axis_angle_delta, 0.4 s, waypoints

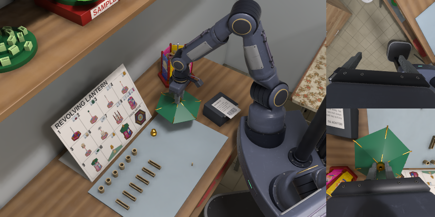R 370 -358 166, 0 0 -100, 62 78 0, 23. L 373 428 374, 0 0 -100, 0 -100 0, 110. Base. Camera 603 616 1257, -11 -64 -76, -99 15 1

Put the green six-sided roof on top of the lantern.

right position: 4.5 -12.6 9.8; rotation: -0.02 0.02 -1.00 12.9; gripper: 0.0
left position: 0.0 0.0 0.0; rotation: 0.48 -0.88 0.00 0.1
base: 0.0 0.0 0.0
